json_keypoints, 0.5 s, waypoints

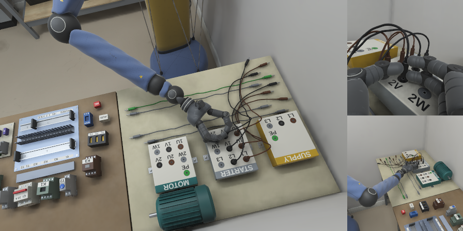R 1014 -87 78, 85 52 -8, 52 -85 8, 5, tips 0 -14 159, 15 13 160, -15 13 160. Camera 1202 -291 846, -40 4 -92, 31 95 -9
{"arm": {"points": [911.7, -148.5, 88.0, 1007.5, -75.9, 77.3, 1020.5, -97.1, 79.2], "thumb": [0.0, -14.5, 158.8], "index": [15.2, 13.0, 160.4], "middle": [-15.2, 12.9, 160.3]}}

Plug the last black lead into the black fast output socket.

{"arm": {"points": [910.7, -148.0, 71.6, 1007.8, -77.5, 61.2, 1018.3, -94.5, 62.8], "thumb": [0.0, -8.6, 155.1], "index": [15.2, 7.3, 157.5], "middle": [-15.2, 8.8, 158.3]}}
